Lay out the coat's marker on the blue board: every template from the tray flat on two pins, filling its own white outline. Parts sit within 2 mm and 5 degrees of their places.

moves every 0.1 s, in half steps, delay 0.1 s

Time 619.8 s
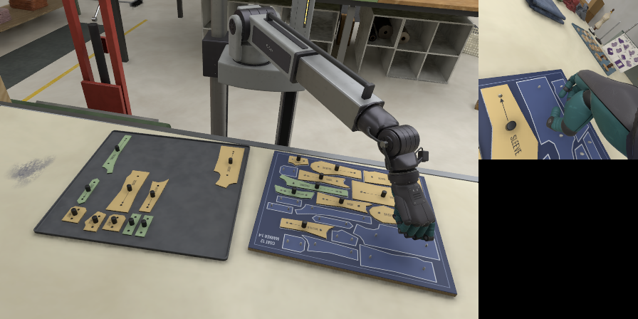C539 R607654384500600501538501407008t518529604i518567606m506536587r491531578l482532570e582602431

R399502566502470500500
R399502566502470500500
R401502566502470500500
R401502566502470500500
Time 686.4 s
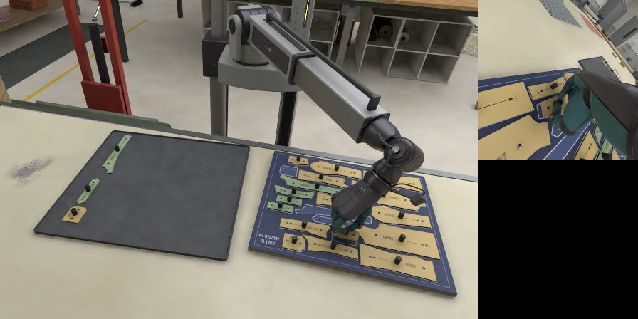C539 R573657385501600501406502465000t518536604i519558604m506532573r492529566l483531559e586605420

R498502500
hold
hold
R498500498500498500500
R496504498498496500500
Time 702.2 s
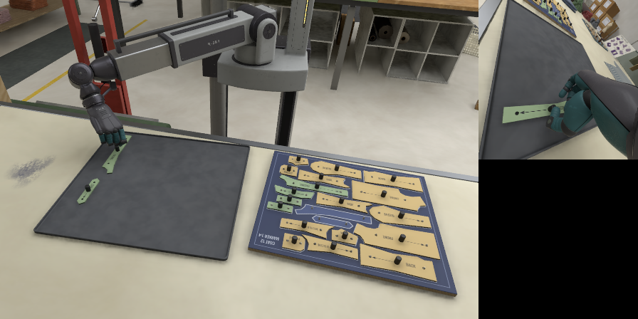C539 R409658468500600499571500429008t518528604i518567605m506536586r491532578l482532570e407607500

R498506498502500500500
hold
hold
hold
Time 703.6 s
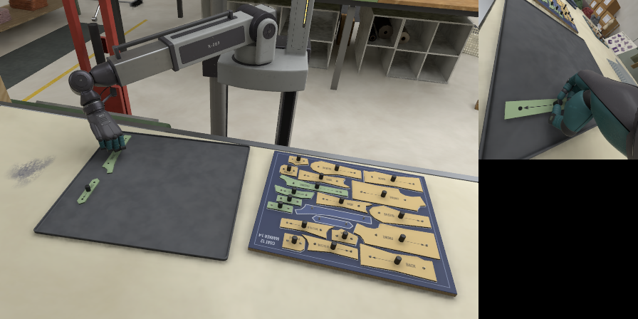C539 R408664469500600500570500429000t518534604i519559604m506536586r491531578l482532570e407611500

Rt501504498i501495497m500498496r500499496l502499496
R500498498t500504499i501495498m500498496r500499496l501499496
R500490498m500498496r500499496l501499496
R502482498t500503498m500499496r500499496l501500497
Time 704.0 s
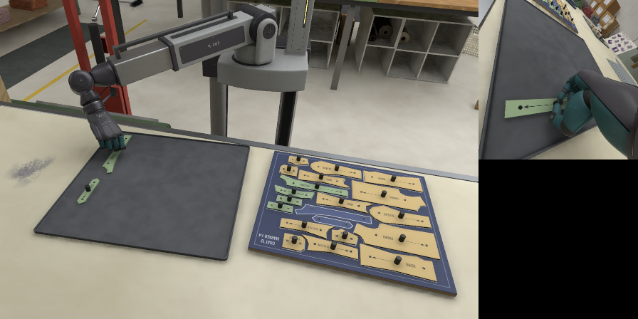C539 R408663468500600500570500429000t518535604i519558604m506533581r492530573l483530564e407611499

R506470496500502500500m500499496r500499496l501500498
R511462491500504500500i501495497m500499496r500499496l500501498
R527462480500508500500
R544468469500514500500m500500498r500500496l500501499
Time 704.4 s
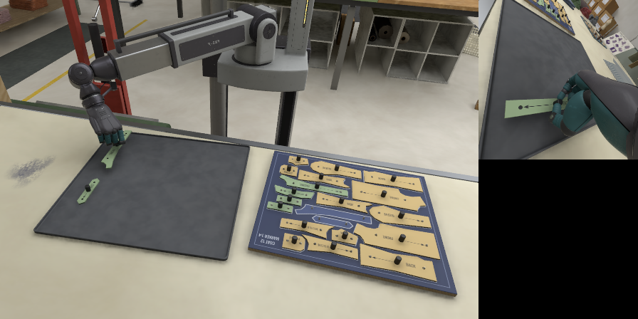C539 R410657467500600500569500427000t518536604i519559604m507532576r492529569l483530560e408606499

R563476457500520500500
R576484448500524500500m500501498r500500497
R588492441500528500500
R596498438500530500500
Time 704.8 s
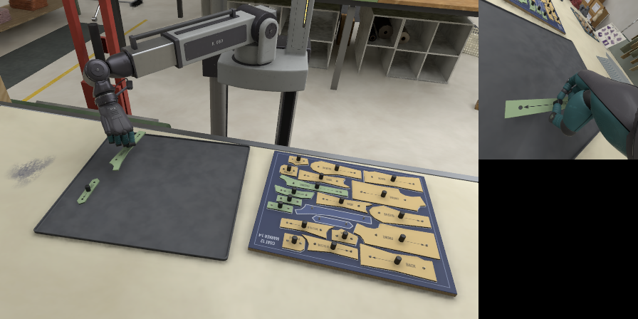C539 R423652458500600500557501418000t518536604i519559604m507532573r492529567l483531559e421601495

R600500438500530500500
R602500438498532500500
R602500442498532500500
R602500444498530500500
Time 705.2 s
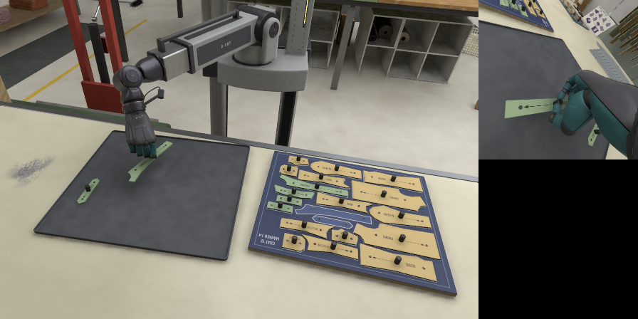C539 R444652446499600501537501407000t518536604i519559604m507533573r492529567l483531559e443601489

R604500444500530500500
R606500446500530500500
R606500448498532500500
R607500452498530500500
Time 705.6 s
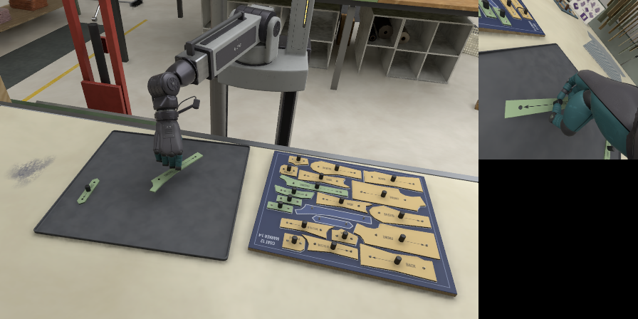C539 R465652435500600502516502401000t518536604i519559604m507533573r492529567l483531559e466600483

R607500452498530500500
R607500454500530500500
R607500458500530500500
R607500460498530500500
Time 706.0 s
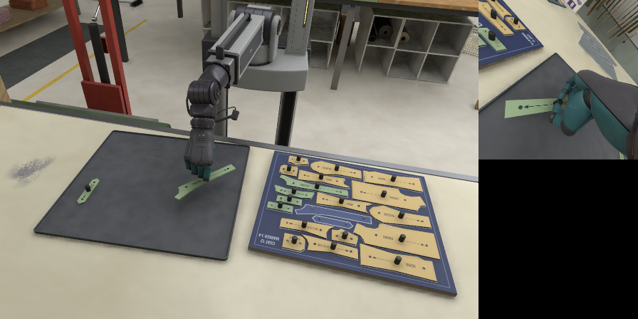C539 R488652425500600502494502400000t518536604i519559604m507533573r492529567l483531559e489600477

R609500461498532500500
R608500464500532498500
R608500466500530498500
R608500468500530498500
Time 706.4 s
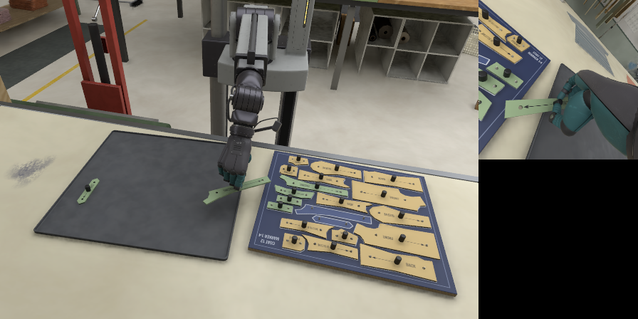C539 R511652417500600502472501404000t518536604i519559604m507533573r492529567l483531559e512600470

R608500470500530500500
R608500472500530500500
R610502473500530498500
R608502476500530498500
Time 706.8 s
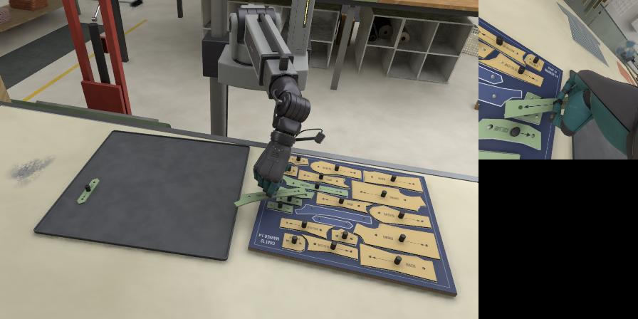C539 R533652411500600501452501412000t518536604i519559604m507533573r492529567l483531559e535601462

R607500480500530498500
R609500482500530500500
R603500484500528500500
R591500487500526498500
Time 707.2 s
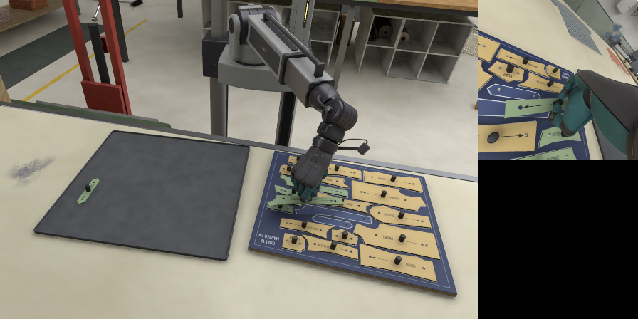C539 R556652407500600501434501425000t518536604i519559604m507533573r492529567l483531559e559601454

R575504490502522498500
R558512492502516498500
R538520495500510500500
R524524496500506500500
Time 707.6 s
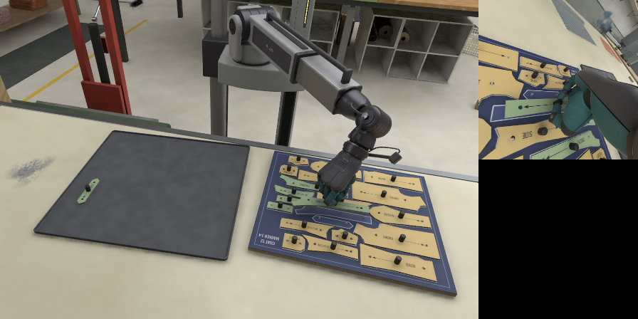C539 R571654406501600501424502435000t518536604i519559604m507533573r492529567l483531559e577602448

R510520497500504498500
R504514498
R500508500
R500504500502500500500
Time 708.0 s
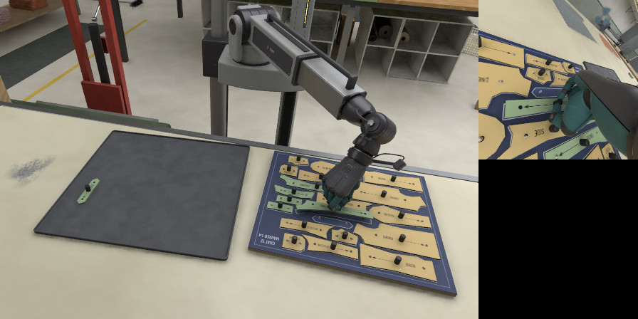C539 R574658405502600501422502437000t518536604i519559604m507533573r492529567l483531559e580605447

hold
hold
R498500500500500502500
R498504498
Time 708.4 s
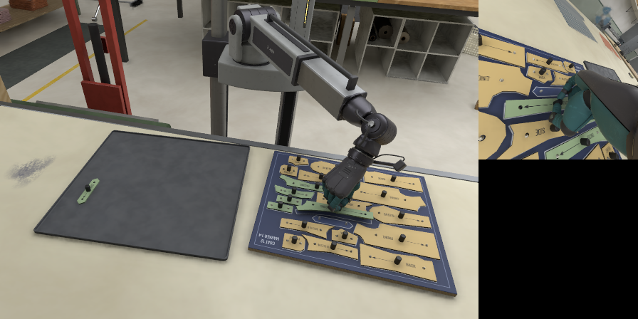C539 R574658405502600502422502437000t518536604i519559604m507533573r492529567l483531559e580606447

R498512498
R498516500
R498512500
R498506498
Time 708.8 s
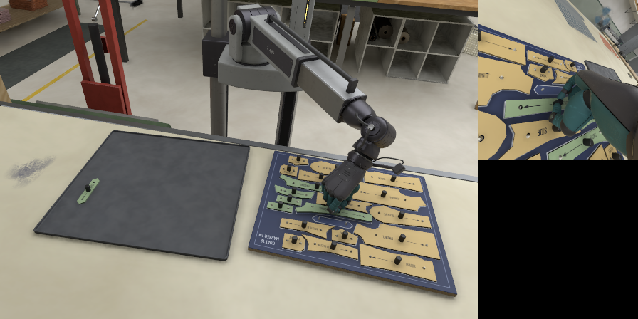C539 R574661405501600502422501437000t518536604i519559604m507533573r492529567l483531559e581608447

R498502498
hold
hold
Rt499501499i500497498
R498502500t501500500i500501500r500500501l501500500
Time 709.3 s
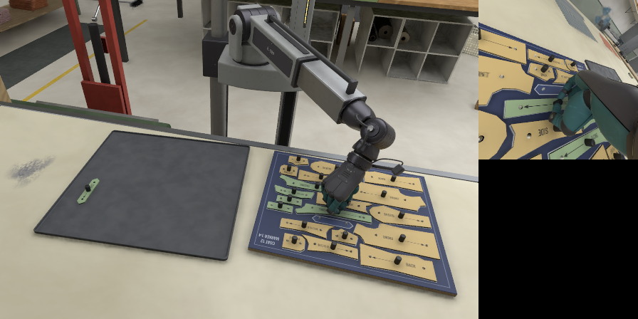C539 R574661405501600501422501437000t518536604i519559604m507533573r492529567l483531559e581608447

Rt500499500r500500501l501500500
Rr500500499l499500500
R500496498t500498500i500501500r500500499l499500500
R500492498t500498500
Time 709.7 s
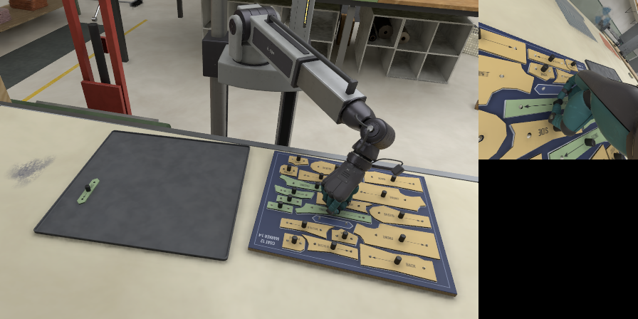C539 R574661405501600501422501437000t518535604i519560605m507533573r492529567l483531559e581609447

R496484498t499494500i499505501m500500501r500500501l501500501
R488472501i499506501m500501507r500500503l500501504
R474472502m500502509l500501507
R456484503500502500500t500499500m500503509r500500503l500501505
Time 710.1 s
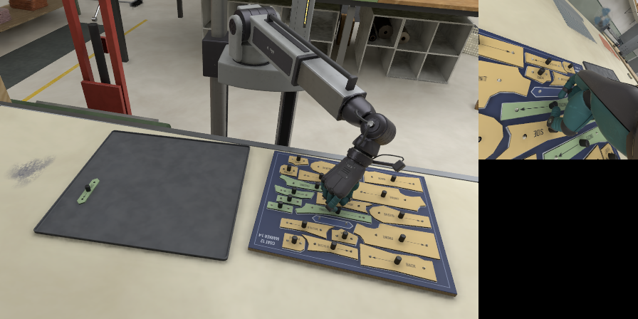C539 R573657405501600501422501437005t517529604i518566606m507533577r492529569l482531561e580606447

R432496505m500502507r499501503l500500506
R412500507m500502505r499501503l500500505
R396500510r500501503
R386500511r500501503l500501503
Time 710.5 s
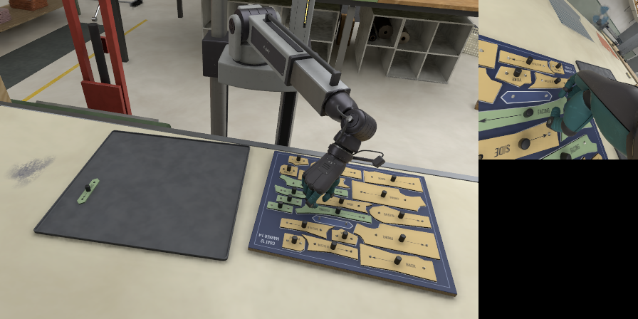C539 R558656407501600501422502438008t518528604i518567606m507536586r492530574l482531568e569604449

R383500511500502502500r500501503
R381500511l501501502
R381500511
R381500511498502500500
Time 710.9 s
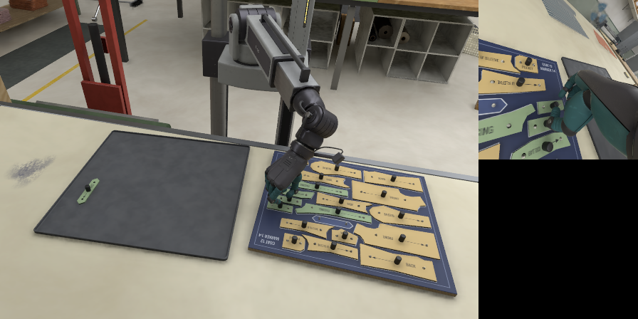C539 R533656409501600502421501438008t518528604i518567606m507536586r492531578l482532570e549604452

R381500511l500500501
R379500511
R382500509500502502500
R383500511
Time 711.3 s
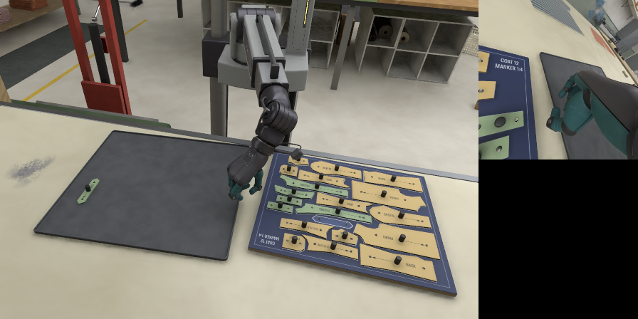C539 R509656412501600501421501439008t518528604i518567606m507536586r492531578l482532571e528604456

R381500511
R381500511
R380500509498502500500
R383500511
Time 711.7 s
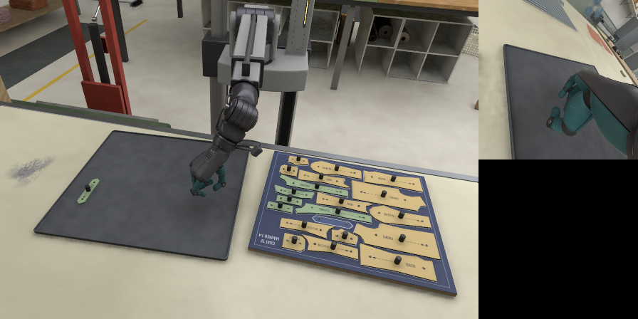C539 R484656414501600501420501439008t518528604i518567606m507536586r492531578l482532571e508604458

R383500511500502502500
R383500511500502502500
R381502511
R379500511
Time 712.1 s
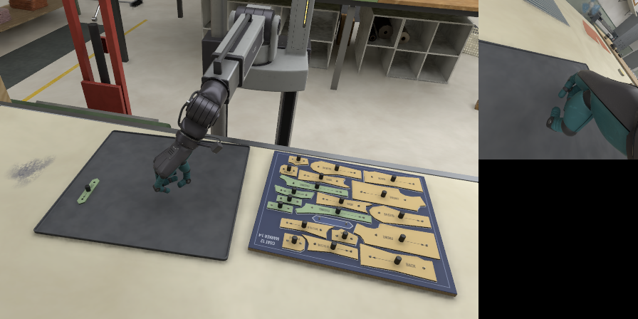C539 R460656417501600500420501440008t518528604i518567606m507536586r492531578l482532571e489604460

R382500509500502502500
R384500509
R383502511
R383500511498502502500
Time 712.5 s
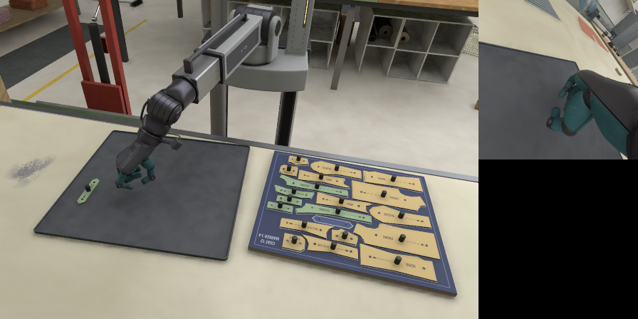C539 R435656419501600501419501441008t518528604i518567606m507536586r492531578l482532571e468604460

R386500511
R394500508
R408504507
R424508508500502500500
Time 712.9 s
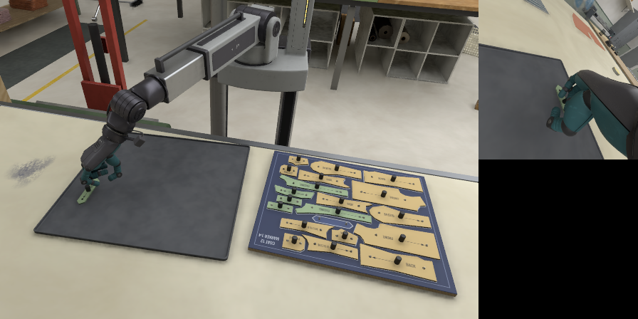C539 R412656421500600500419500442008t518528604i518567606m507536586r492531578l482532571e448604461

R446512506
R464514503
R480514500
R492510499
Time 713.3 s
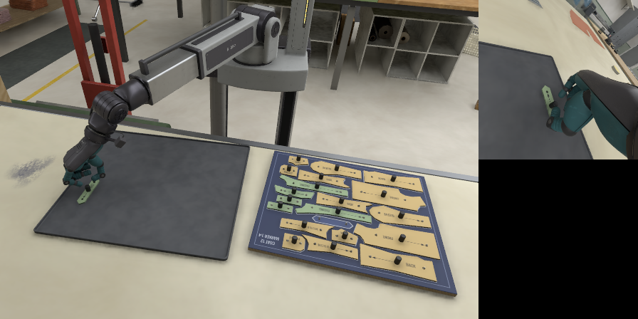C539 R402658422501600500418500442008t518528604i518567606m507536586r492531578l482532571e437606462

R498506500
hold
hold
hold
R502508498t500504500i500496499
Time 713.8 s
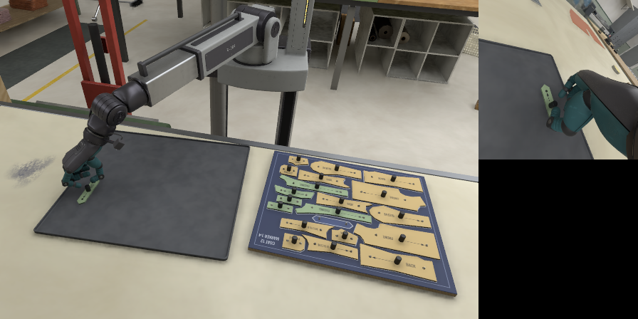C539 R401660423500600500418500442008t518528604i518567606m507536586r492531578l482532571e436608462

R502516498t500505500i500495499
R502520498i500495499
R502518498i501495499
R500512500t500502500i501495499
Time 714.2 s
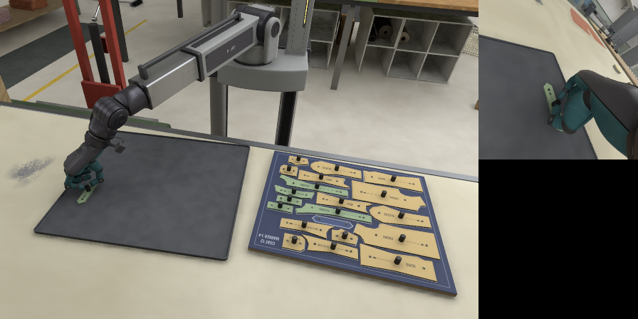C539 R401663422500600500418500442001t518533604i518562605m507536586r492531578l482532571e436610462

R500504500t500502500i501495499
Rt500500499i500499500
Rt500501498i500498498m500499499r500500498l501500499
Rt500503498i500497498m500498496r500499496l502499496
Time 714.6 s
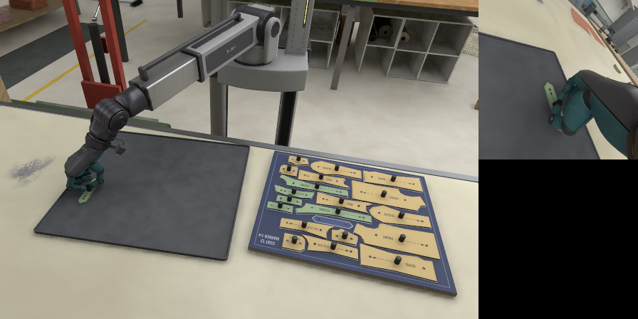C539 R401664422500600500418500442000t517533604i519559604m507536586r492531578l482532571e436611462

hold
Rt501504499i501496498m500498496r500499496l502499496
Rm500498496r500499496l501499496
R500492500t500503498m500498496r500499496l501499496
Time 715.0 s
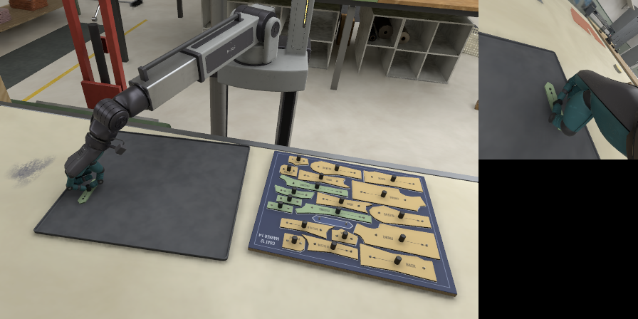C539 R401664422500600500418500442000t518535604i519558604m507534582r492530574l483531566e436611462

R500482498m500499496r500499496l501500497
R506468498m500499496r500499496l501500498
R516460497500496500500t500502498m500499496r500499496l500500498
R532460494500492500500
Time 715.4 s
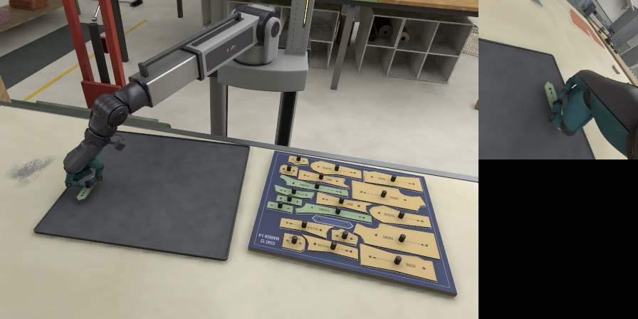C539 R402659422500600500418500442000t518536604i519559604m507532577r492529570l484530561e436608462

R550468492500486500500m500500498r500500497l500501499
R571478488500482500500
R591484485500476500500m500501498r500500497
R603492482500474500500
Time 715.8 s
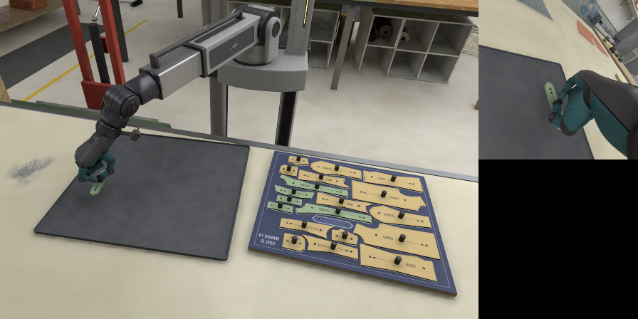C539 R414653421500600500425500434000t518536604i519559604m507532574r492529567l483531559e444602463

R611498481500472500500
R615500481502470498500
R615500483502470498500
R613500481500472498500
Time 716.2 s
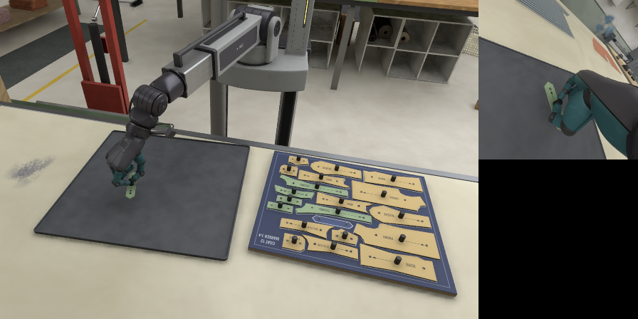C539 R437652417499600500440500420000t518536604i519559604m507533573r492528566l483531559e460601463

R613502481500472498500
R615502481500470498500
R613502481500470498500
R613500481500470498500
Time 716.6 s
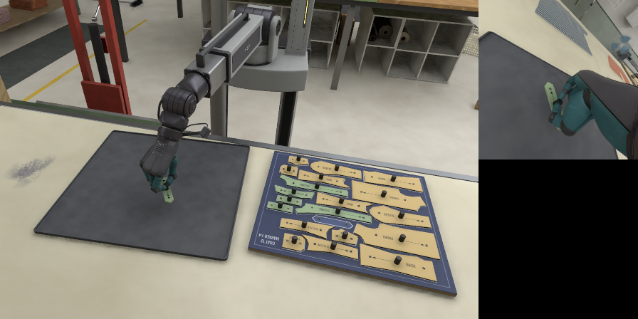C539 R461652413499600500458500409000t518536604i519559604m507533573r492528566l483531559e476601463

R613500481502470498500
R613500481502470498500
R615500481500470498500
R613500481500472498500
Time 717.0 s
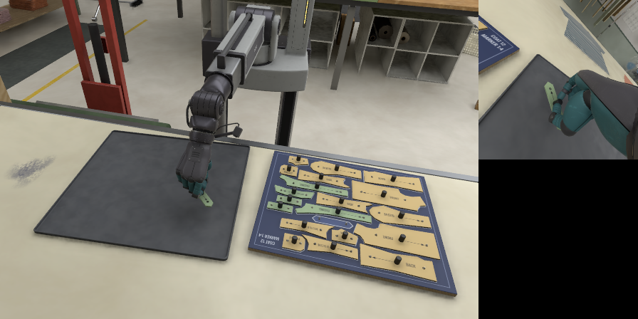C539 R485652410499600501479501402000t518536604i519559604m507533573r492528566l483531559e491601462

R613500481500472498500
R613500481500470498500
R613502481500470498500
R613502481502470498500
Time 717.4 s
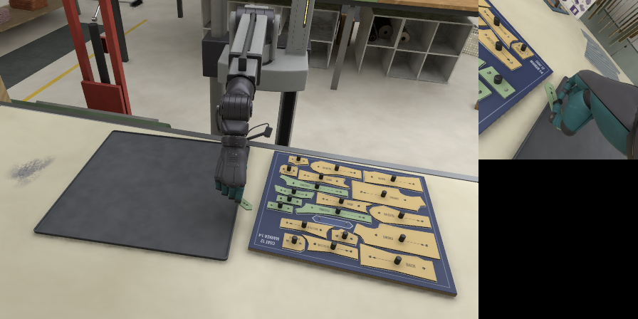C539 R509652406499600501499501400000t518536604i519559604m507533573r492528566l483531559e506601459

R613500481502470498500
R613500481500470498500
R613500479500472498500
R613500479500472498500
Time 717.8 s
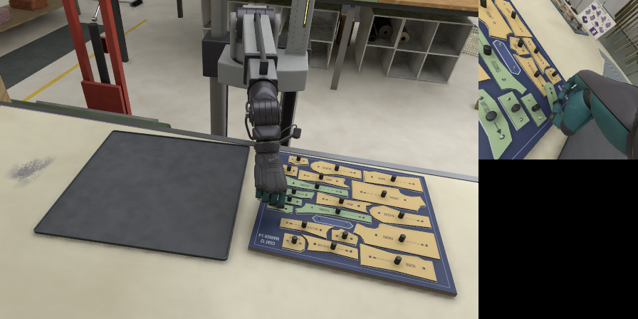C539 R533652403499600501520501402000t518536604i519559604m507533573r492528566l483531559e520601454

R611500481500472498500
R605500482500472498500
R595502483500474498500
R581506486500478498500
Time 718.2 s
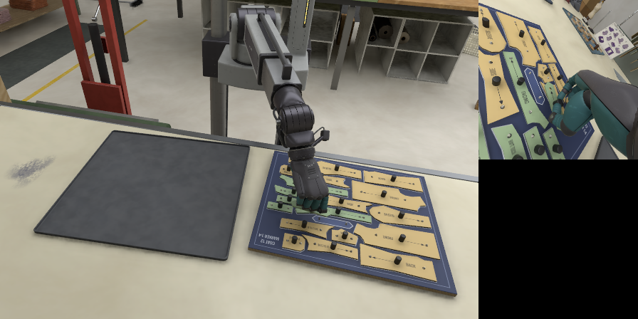C539 R555652399498600501539501408000t518536604i519559604m507533573r492528566l483531559e536601448

R561512489502484498500
R542520493502490498500
R524524494500494498500
R512520497
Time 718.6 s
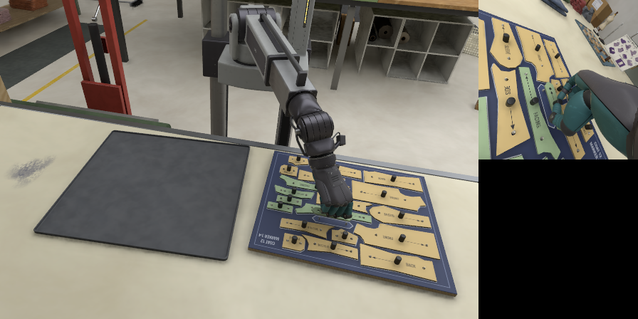C539 R567655397499600501549502413000t518536604i519559604m507533573r492528566l483531559e545603443

R504514498500498498500
R500508500
hold
hold
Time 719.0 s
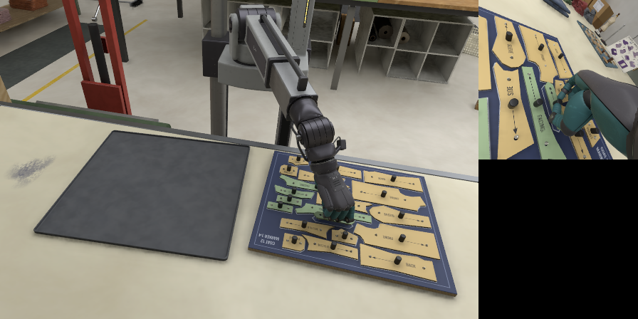C539 R569658397499600501550501413000t518536604i519559604m507533573r492528566l483531559e546606443

hold
R496502498
R496506498
R498512498
R498514500
R498512500
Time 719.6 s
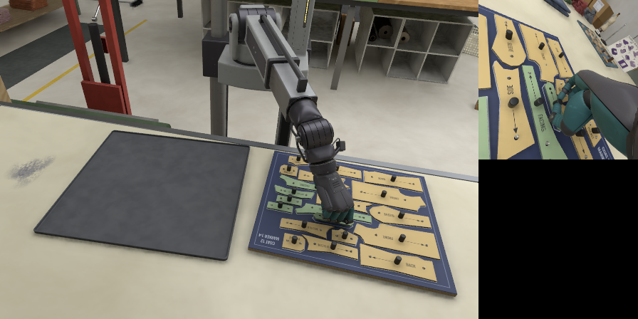C539 R569659397499600501550501413000t518536604i519559604m507533573r492528566l483531559e546607443

R498508500
hold
hold
hold
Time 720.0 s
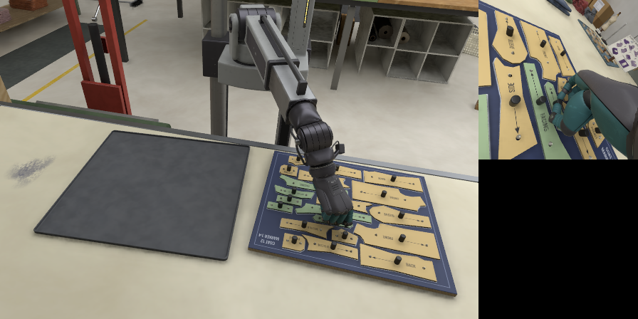C539 R569661397499600501550501413000t518536604i519559604m507533573r492528566l483531559e546608443

Rt499501499i500497499
R498502498t500501500i500501500r500500499l500500499
Rt500499500r500500499l500500499
R498500500r500500501l500500501
R498494500t500498500i500501500r500500501l500500501
R498488500t500498500
R494478500t500494501i499505501m500500501
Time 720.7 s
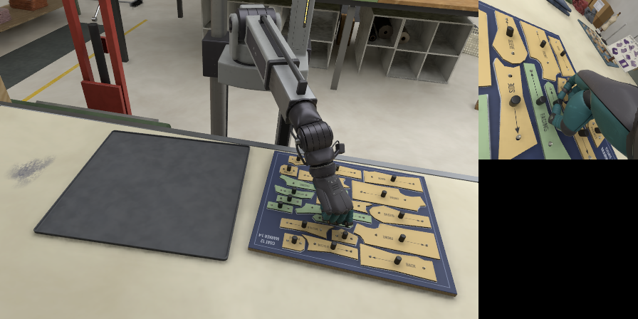C539 R569661397499600501550501413000t518534604i519561604m507533573r492528567l482531559e546608443

R490464503t500492500i499508501m500501507r500500503l500500506
R483444509t499491500i498510500m500502509r500500505l500501505
R475428516t498491501i498510500m499503509r499502508l500501508
R464422523t499492502i499509500m499502507r499502505l500501506
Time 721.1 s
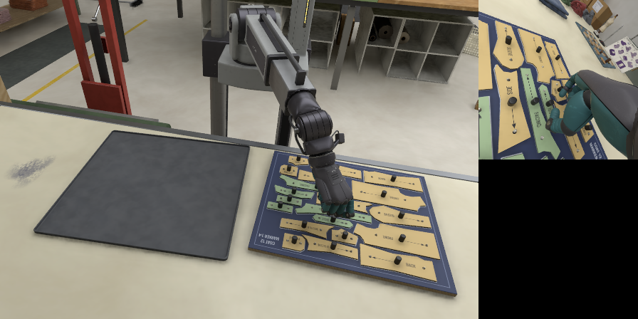C539 R566652399499600501550501413013t517524604i517570605m507534580r492529571l482531564e545602444

R454424528t499495501m500501503r499502505
R446422532m500501503l500501502
R445418536500500500500l500501502
R446420534
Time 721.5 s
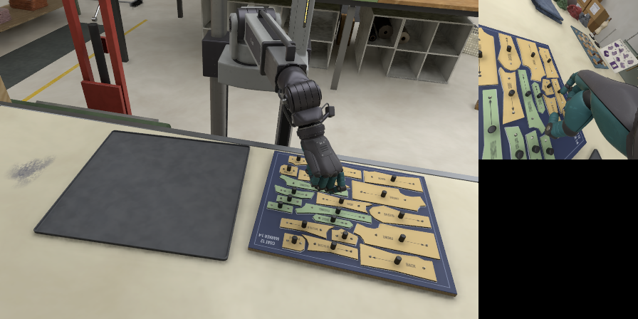C539 R557635405499600501550501413023t516518606i517578605m506536586r491531578l482532569e537589450

R450428530
R458440523500500500500l500500501
R467454519
R477468514
